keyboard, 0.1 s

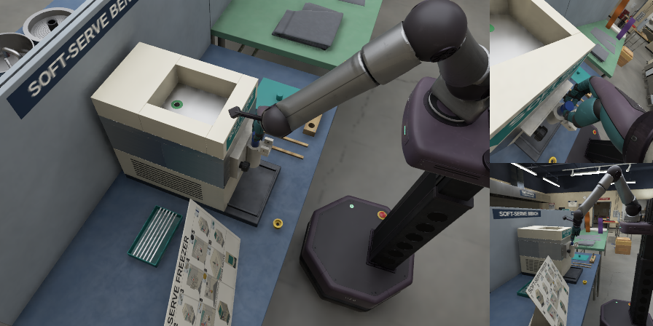R 71 844 660, -16 99 2, 12 0 99, 16, tips 15 31 124, 24 62 125, 6 61 125, -10 43 56, -22 42 51. Base. Camera 1188, 3 83 55, 100 -4 0

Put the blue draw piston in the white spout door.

> d1 f3 x15
